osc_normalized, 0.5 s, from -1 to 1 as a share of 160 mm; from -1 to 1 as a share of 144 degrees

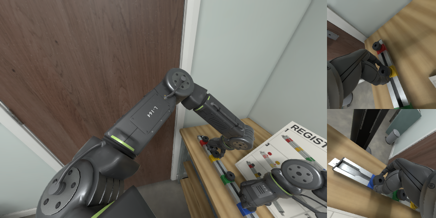R 416 -64 56, 14 -12 -98, -75 64 -19, 17, tips 12 18 105, 12 60 106, 6 37 62, -8 34 56, -18 33 50. L 527 108 57, -7 -18 -98, -35 -92 20, 18, tips 13 -18 105, 12 -61 106, 5 -36 62, -9 -33 55, -18 -33 50. Base. Camera 116 63 548, 57 59 -57, 71 -70 0

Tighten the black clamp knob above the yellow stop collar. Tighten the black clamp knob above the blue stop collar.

[0.016, 0.015, 0.002, 0.000, -0.003, -0.239, 0.99, 0.015, 0.182, -0.078, 0.029, -0.172, -0.081, 0.000, 0.000, -0.030, 0.000, 0.000, -0.021, 0.004, 0.006, -0.022, 0.000, -0.009, -0.002, -0.001, -0.002, -0.241, 1.00, 0.019, -0.182, -0.078, 0.024, 0.172, -0.079, 0.000, 0.000, -0.035, 0.001, -0.001, -0.027, 0.003, -0.007, -0.023, 0.000, 0.000, 0.000]
